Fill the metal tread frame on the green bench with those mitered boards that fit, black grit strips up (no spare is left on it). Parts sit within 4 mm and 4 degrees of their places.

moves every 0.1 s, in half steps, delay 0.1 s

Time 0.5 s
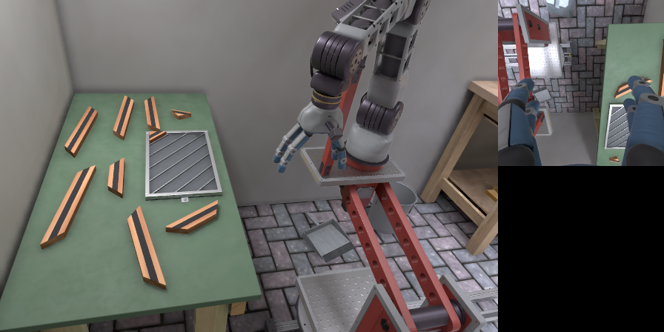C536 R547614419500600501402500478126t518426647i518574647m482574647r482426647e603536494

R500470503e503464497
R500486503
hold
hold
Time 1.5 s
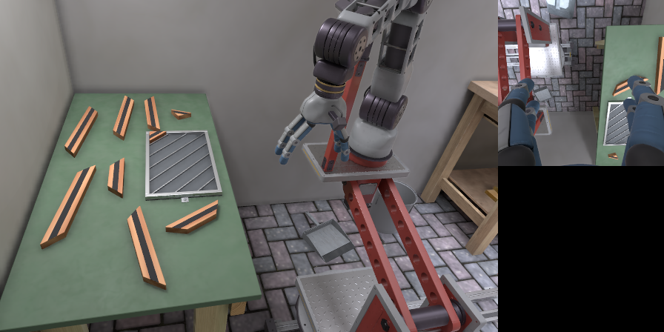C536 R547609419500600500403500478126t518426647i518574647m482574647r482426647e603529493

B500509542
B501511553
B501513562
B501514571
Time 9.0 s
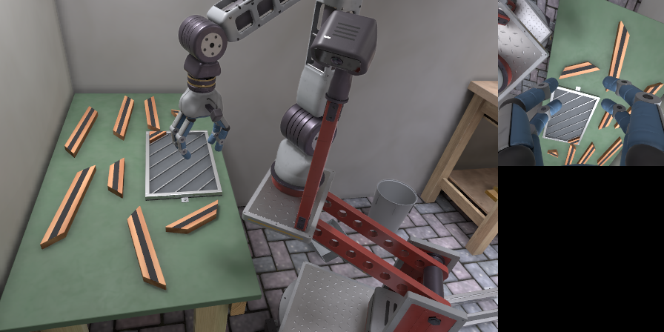C536 R480619430501600500414501450062t518461646i518539647m482539647r482462647e556520477

R423574561501512501500
R423574558501512501500
R422574557501512501500
R420572555500514503500
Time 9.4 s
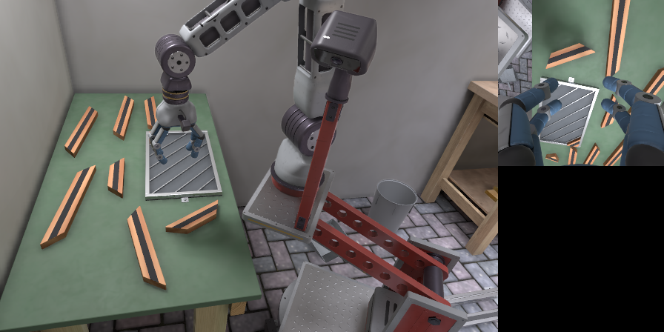C536 R465634442501600500410501457062t518461646i518539647m482539647r482462647e542521472

R418572555500514503500
R416570554501512501500
R416568554501510501500
R415568552501510501500
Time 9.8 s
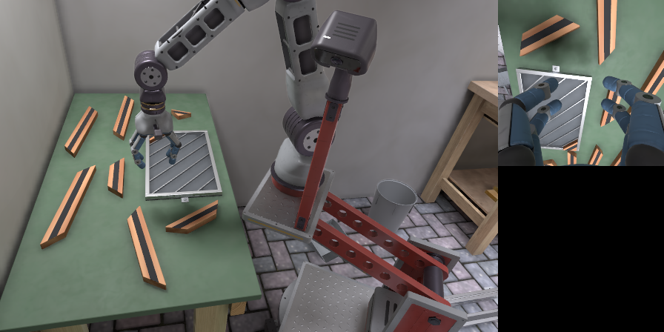C536 R451646451501600499407501464062t518461646i518539647m482539647r482462647e523526470

R416566551501510501500
R415568550501508501500
R415566552501508501500
R416566554501508501500
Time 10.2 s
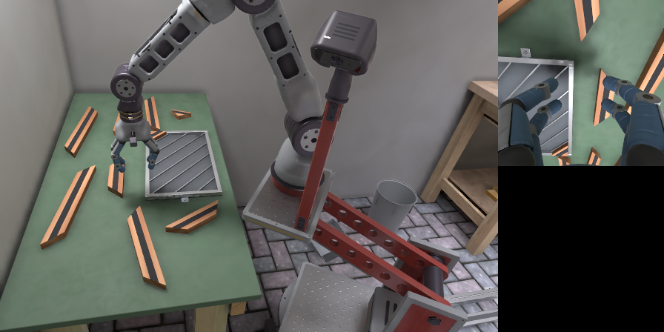C536 R431661463501600500404501471062t518461646i518539647m482539647r482462647e504534471

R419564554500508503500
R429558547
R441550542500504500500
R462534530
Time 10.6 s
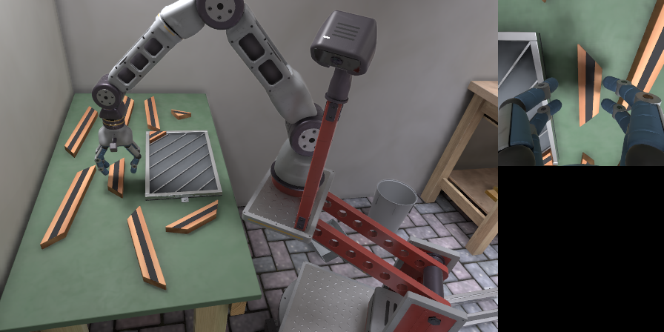C536 R416674473500600500403500475062t518461646i518539647m482539647r482462647e487546475

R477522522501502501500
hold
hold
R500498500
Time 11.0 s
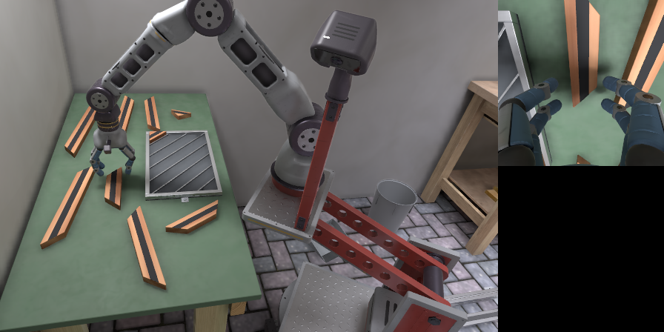C536 R412678477500600500403500477062t518461646i518539647m482539647r482462647e482551477

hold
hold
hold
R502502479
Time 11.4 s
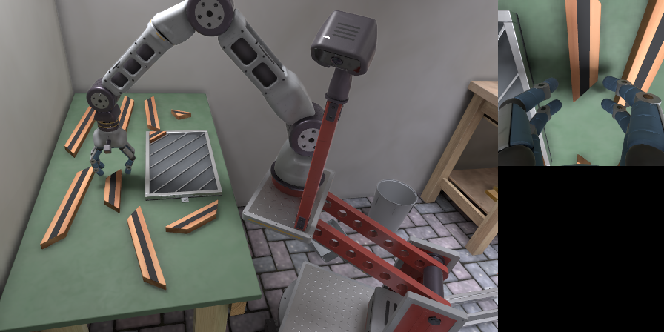C536 R412678477500600500403500477062t518461646i518539647m482539647r482462647e482551477

R506504459
R507506446
R507508449
R506508448499498499500
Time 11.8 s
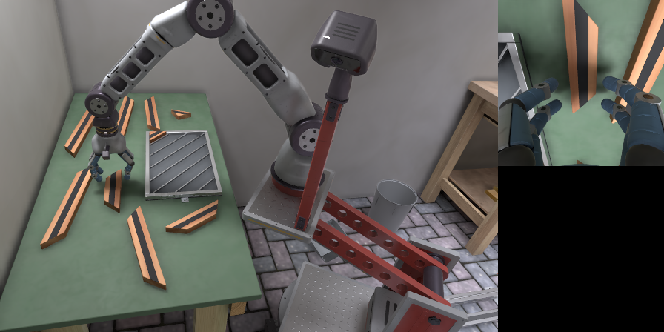C536 R413678469500600500403500477062t518461646i518539647m482539647r482462647e482551474

R506506451
R504502469
R502500487
hold
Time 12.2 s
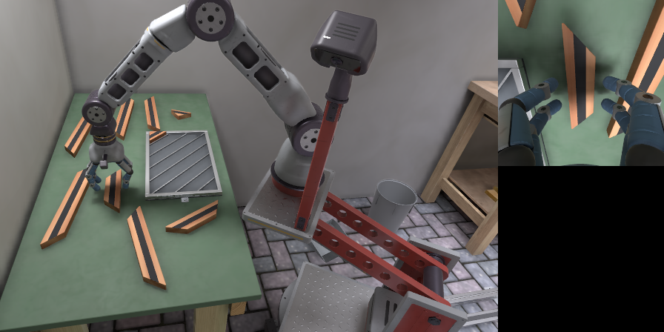C536 R414679461501600500403501476062t518461646i518539647m482539647r482462647e482551469

hold
R500510500
R500520500t500502500i500498500m500498500r500501500
R500526500t500503500i500495500m500495500r500505500
R500522500t500508499i500489498m500489498r500511498
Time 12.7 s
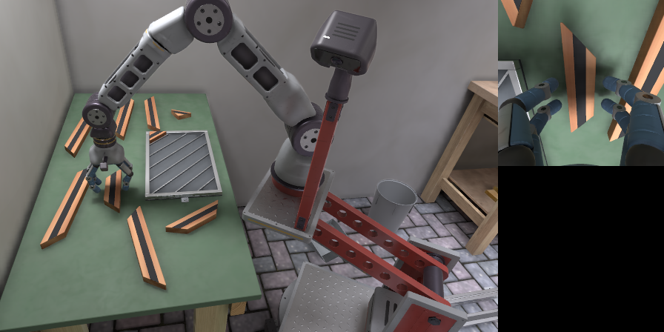C536 R414682461501600500403501476060t518462647i518538647m482538647r482462647e481552469

R500516500t500502500i500498500m500498500r500502500
R500510500t500504500i500498500m500498500r500502500
Rt500504501i500497501m500497501r500503501
hold
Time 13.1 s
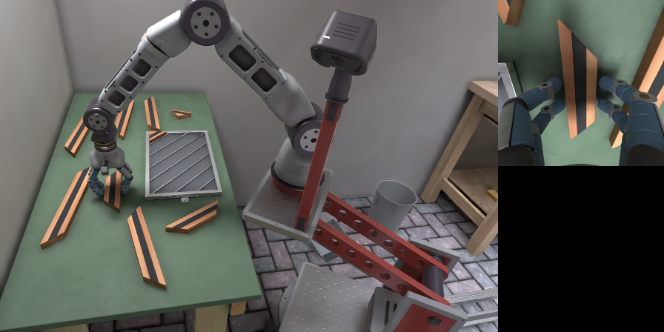C536 R414685461501600500403501476050t518467646i518533646m482533646r482467646e479554469

Rt500505500i500495500m500495500r500505500
Rt500506500i500495500m500495500r500505500
Rt500504499i500494499m500494499r500506499
Rt500512496i500481494m500481494r500519494
Rt500521492i500469488m500470488r500530488
R500494500t500524491i500466486m500466486r500534486
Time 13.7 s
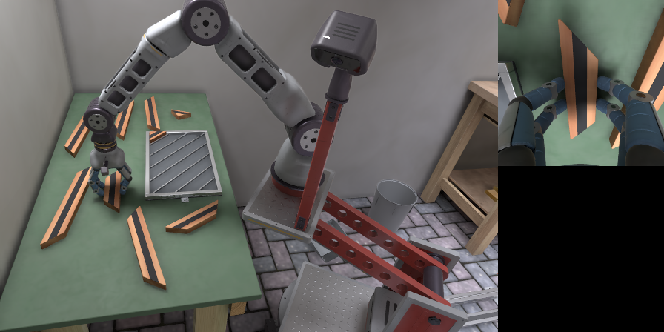C536 R414685461501600500403501476041t518472647i518529647m482528647r482472647e479554469

R500484500t500523492i500467487m500467487r500533487
R500466503
R504444507501502499500r500532487
R512434527500508500500
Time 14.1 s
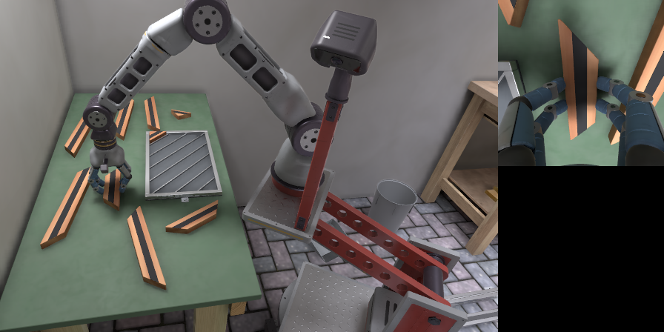C536 R414682461500600500403500476039t518473646i518528646m482528646r482473646e481552469

R521436557498516504500
R531454586498524507500
R536474597500528506500
R536492600500530503500
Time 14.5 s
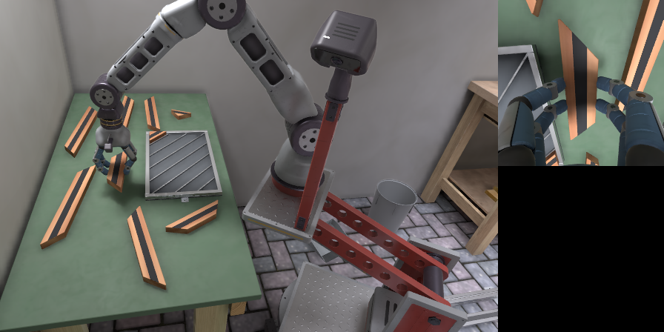C536 R417670471498600499401498486039t518473646i518528646m482528646r482473646e489544475

R536500597500532506500
R538500596501534507500
R538500590503534509500
R535500590501534507500
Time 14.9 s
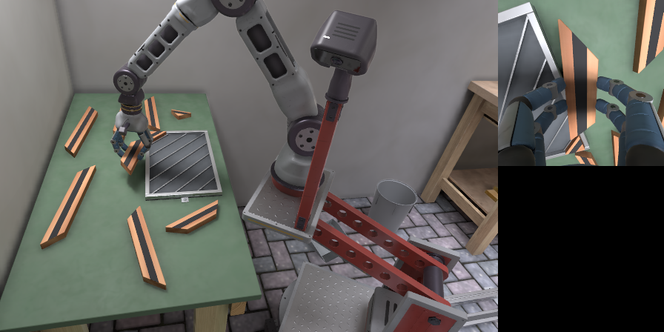C536 R424669491494600500400494508039t518473646i518528646m482528646r482473646e496540484

R535500590501534507500
R534498594503534506500
R537500595504532507500
R536504597505532506500
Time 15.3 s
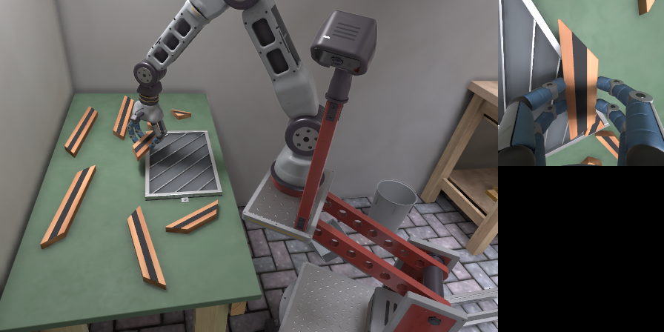C536 R431669509489599503405489531039t518473646i518528646m482528646r482473646e501537492

R536508597505530506500
R533518587504526504500
R528534567503518503500
R517538544503512503500
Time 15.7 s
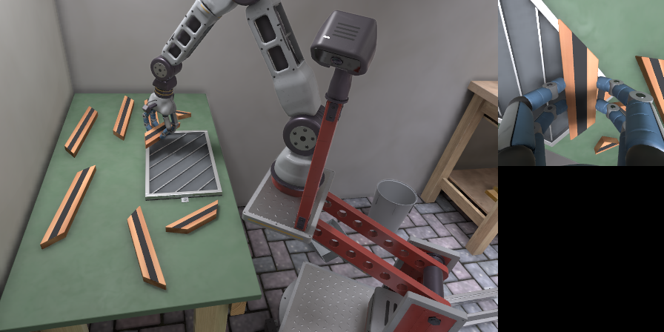C536 R438671528486599508414484549039t518473646i518528646m482528646r482473646e504537500

R508534520
R504518504
R501510499
hold
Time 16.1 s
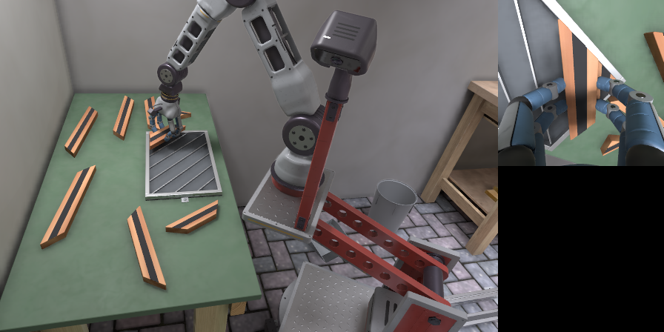C536 R440677534485598509417482553039t518473646i518528646m482528646r482473646e501539504

hold
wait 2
R499504501
R499508501499500499500
R499512501
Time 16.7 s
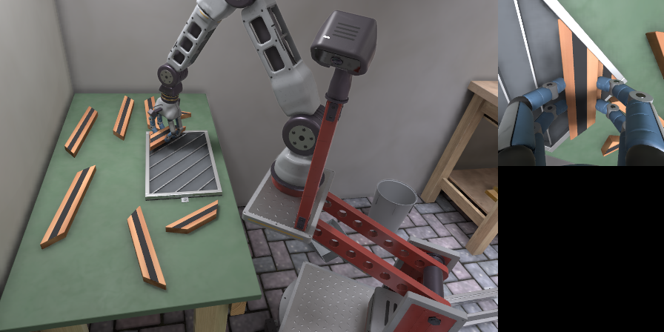C536 R440678534485598510417482553039t518473646i518528646m482528646r482473646e501540504

R499510501
R499508501
R500508500
R500510500
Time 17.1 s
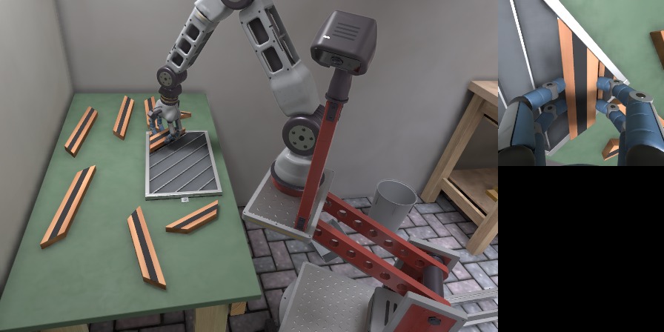C536 R440680534486599509417483553039t518473646i518528646m482528646r482473646e499541505

R500510500
R500510500
R501508499
R501506499
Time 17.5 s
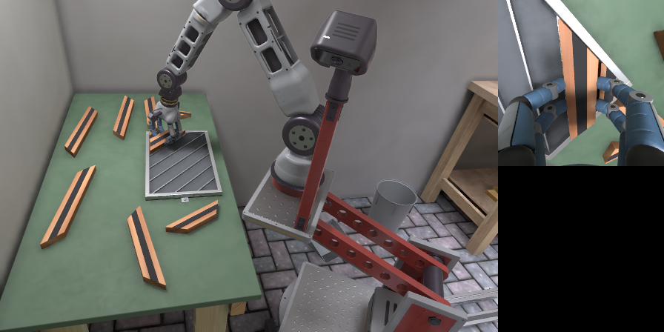C536 R440682534486599509417483553039t518473646i518528646m482528646r482473646e498542506

R500502500
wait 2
Rt500518494i500473491m500473491r500526491
R500500503t500507499i500489498m500489498r500510498
Rt500499500i500500501m500500501r500500501
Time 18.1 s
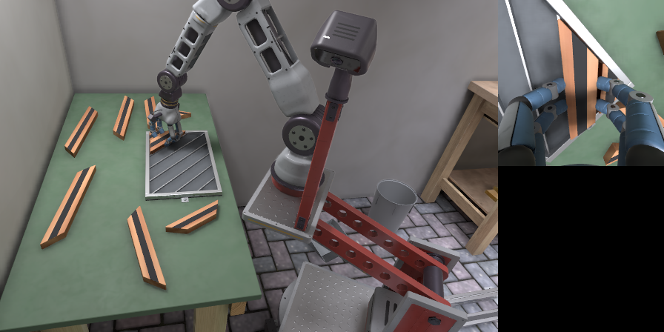C536 R440683534486599509417483553039t518473646i518528646m482528646r482473646e498542506

R499498501i500501500m500501500r500499500
R500498500
R500496500t500500499i500501499m500501499r500500499
R500484500t500499500i500503500m500503500r500499500
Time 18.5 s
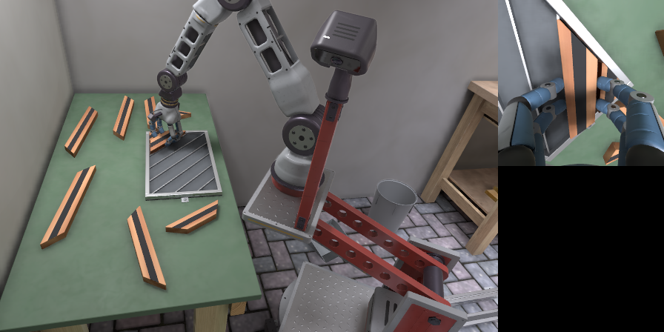C536 R440682534486599509417483553043t518470647i518529646m482529646r482470647e498542506

R498470504499498499500t500494500i500507500m500507500r500494500
R489454521499492499500t500491500i500509500m500509500r500492500
R480448543499486496500t500498500i500501500m500501500r500498500
R473456561499478496500t500499500i500502500m500502500r500498500
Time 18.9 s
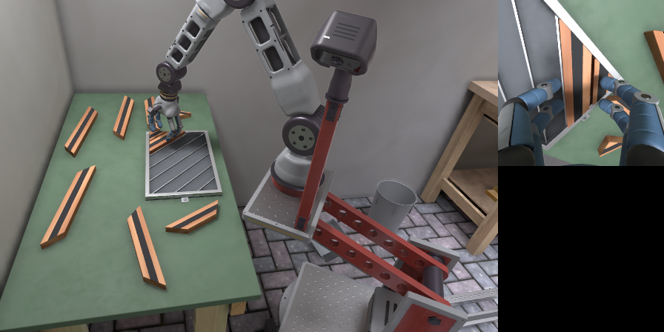C536 R439677536486599508416484552054t518465646i518535646m482535646r482466647e501540505

R468476571497472494500t500498500i500503500m500503500r500497500
R468492574497468494500
R469498570499466493500
R471498566499464493500
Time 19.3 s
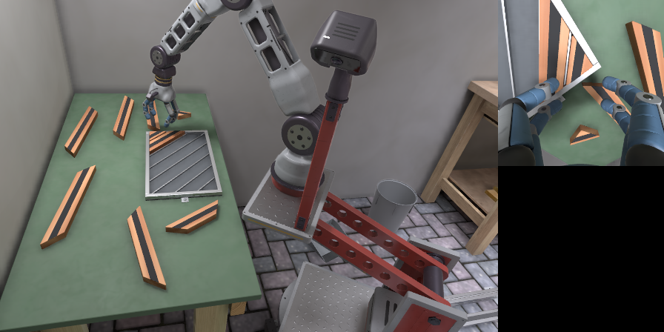C536 R433671551489599504406488533060t518462646i518538646m482538646r482462647e500543512

R471500563497464494500
R471500563497464494500
R470502561499466493500
R470502564502466493500
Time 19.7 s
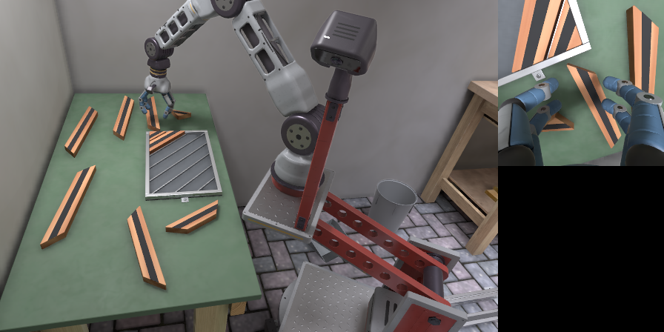C536 R427671563493600500401493509061t518461646i518539646m482539646r482462647e495550520

R471502566502466493500
R469504570502464493500
R467510570502466493500
R470522567503472494500
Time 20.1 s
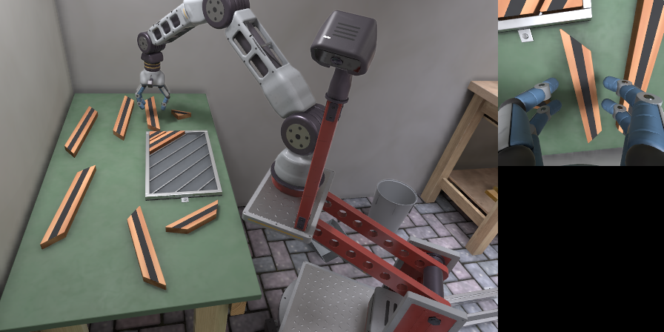C536 R421671576499600499401498485061t518461646i518539646m482539646r482462647e489561527

R474530554502478496500
R485532533501486499500
R492526515
R498514504
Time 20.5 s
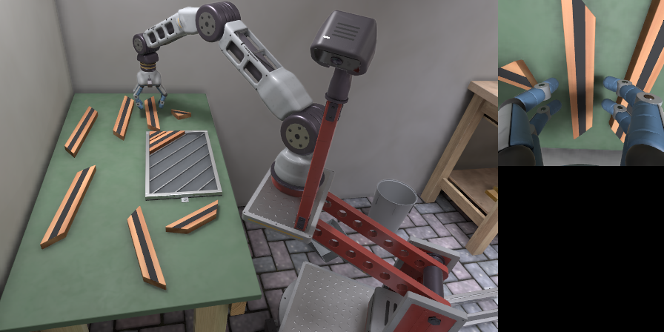C536 R416677586501600500404501471061t518461646i518539646m482539646r482462647e484573534

R500508500
hold
hold
hold
R500512500
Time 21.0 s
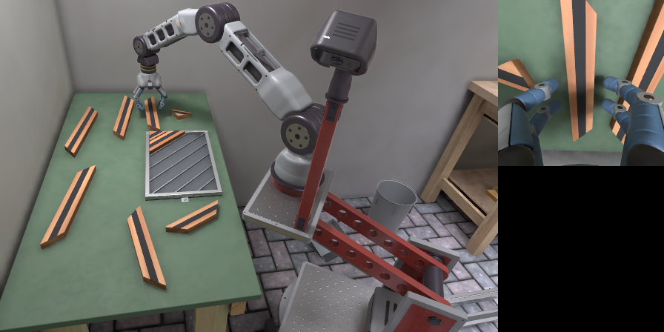C536 R416678586501600500404501471061t518461646i518539646m482539646r482462647e483574534

R500524500t500502500i500498500m500498500r500502500
R500532497t500503500i500496500m500496500r500504500
R500526497t500507499i500489499m500489499r500511498
R500518500t500502500i500498500m500498500r500502500
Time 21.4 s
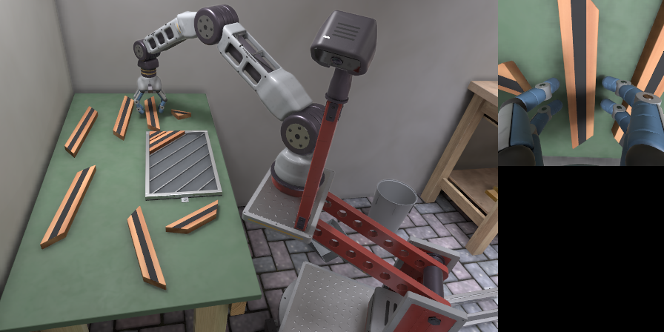C536 R416683586501600500404501472057t518464646i518537646m482537646r482464647e483575535

R499512501t500504500i500497500m500497500r500503500
R500506500t500504501i500497501m500497501r500503501
hold
Rt500504500i500496500m500496500r500505500
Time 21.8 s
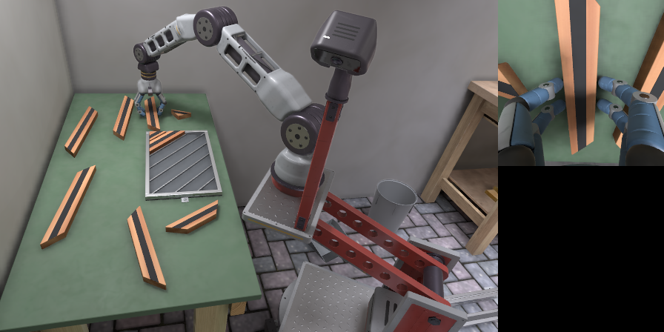C536 R416685586501600500404501472046t518469646i518531646m482531646r482469646e482577535

Rt500505500i500495500m500495500r500505500
Rt500502500i500499500m500499500r500501500
Rt500508498i500487497m500487497r500513497
Rt500517494i500474491m500474491r500525491
R500496500t500524491i500466486m500466486r500534486
R500486500m500467487
R501466499t500522492r500532487
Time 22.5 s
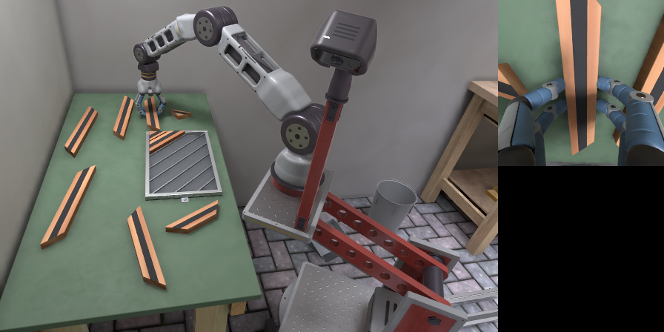C536 R416685586501600500404501472039t518473646i518528646m482528646r482473646e482577535

R502444496500502500500
R512432478500508500500
R528436451500518503500
R540450429500526506500
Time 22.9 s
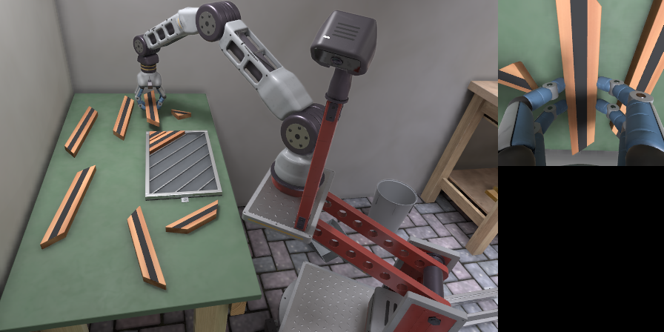C536 R417676584501600500404501474039t518473646i518528646m482528646r482473646e485571533

R546470421500530506500
R546488421498532507500
R546496424498534507500
R545498425500534508500
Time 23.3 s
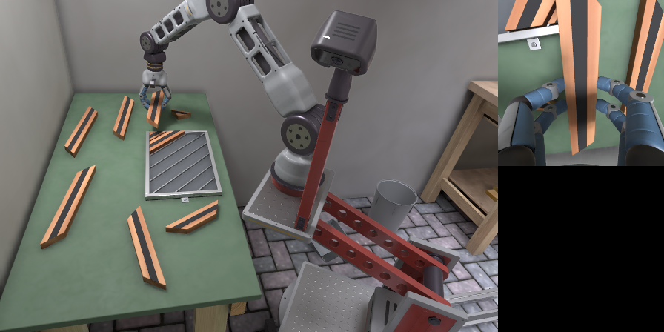C536 R426669570497600501400497493039t518473646i518528646m482528646r482473646e493554523

R543500426501534507500
R543500429501536507500
R542500428500536506500
R542498425501534507500
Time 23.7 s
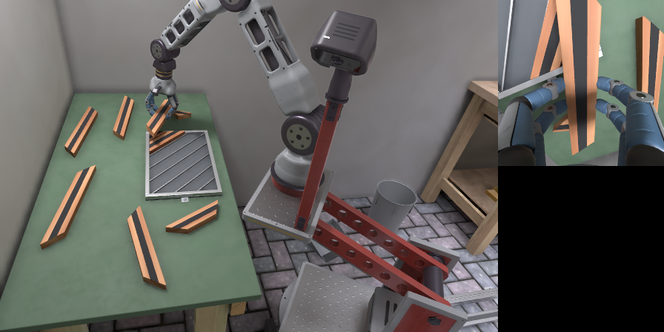C536 R435669555491600503402491517039t518473646i518528646m482528646r482473646e500544515

R543498424501532507500
R545502422501532507500
R546508418501532504500
R542520425501526504500
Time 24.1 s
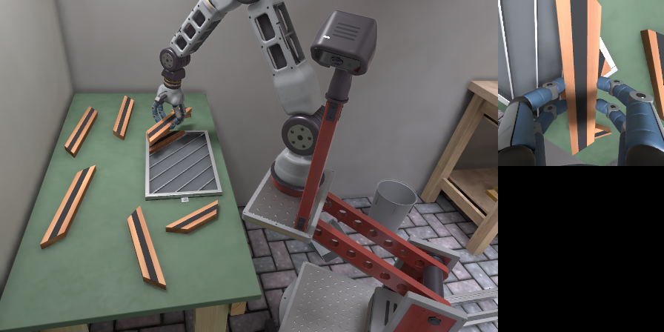C536 R443669540487599507409486539039t518473646i518528646m482528646r482473646e507536505

R533534442503520503500
R522540465501514501500
R510532482
R503520494497502500500
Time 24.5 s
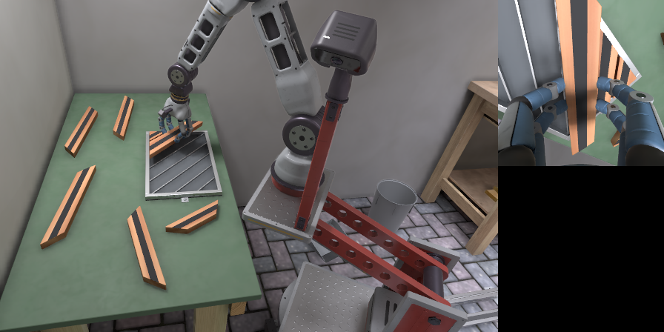C536 R450675528486598511416483552039t518473646i518528646m482528646r482473646e508534500

hold
hold
hold
hold
